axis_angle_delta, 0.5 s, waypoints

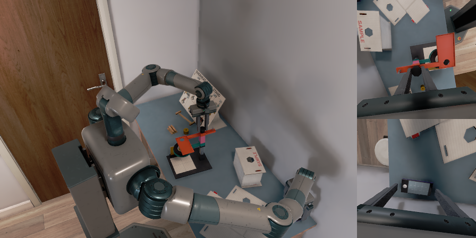R 746 -416 41, 10 -2 -99, 21 98 0, 128. L 565 126 258, 2 0 -100, -96 28 -2, 32. Base. Camera -147 -739 1317, 41 63 -66, 83 -56 -2

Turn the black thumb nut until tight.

right position: 0.0 0.0 0.0
left position: 0.0 0.0 -0.1; rotation: 0.02 0.00 -1.00 65.1; gripper: 2.2
base: 0.0 0.0 0.0
